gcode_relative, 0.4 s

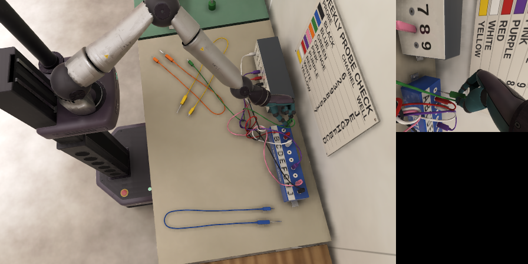R 749 -142 148, 32 -70 -63, 91 41 1, 1, tips 15 35 124, 16 58 125, 7 45 63, -10 43 56, -22 42 51. Base. Camera 422 -490 1168, 0 33 -94, 99 -14 -5

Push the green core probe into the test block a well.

G91 G1 X2.0 Y0.0 Z-5.9 A-0.4 B0.4 C0.0 S0.0
